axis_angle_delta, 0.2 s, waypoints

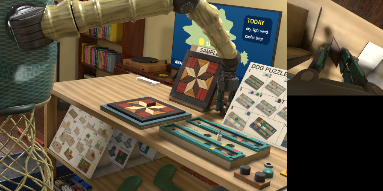R 923 -209 937, 0 -1 -100, 37 -93 1, 37. Base. Camera -195 -1618 1486, 43 86 -28, 90 -43 7

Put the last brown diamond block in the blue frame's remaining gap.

position: -2.7 -0.9 5.0; rotation: -0.17 -0.33 -0.93 0.6; gripper: 2.8
base: 0.0 0.0 0.1
